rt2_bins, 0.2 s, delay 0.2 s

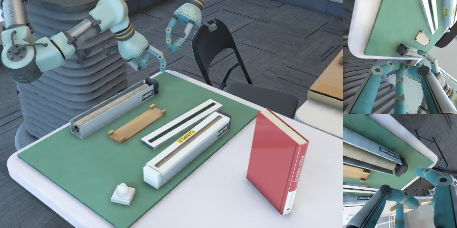R 468 -97 93, 25 37 -90, 1 92 38, 65, tips 0 28 102, 41 23 147, -41 23 147. L 480 33 134, -7 -68 -73, 83 -45 34, 0, tips 0 7 146, 7 -4 147, -6 -5 147. Camera 1152 -1029 727, -44 69 -57, 83 55 2

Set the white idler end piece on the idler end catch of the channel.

0 128 128 131 117 119 139 137 128 128 128 128 128 128 128 128 128 128 128 128 128 128 128 254 128 128 128 128 128 128 128 128 128
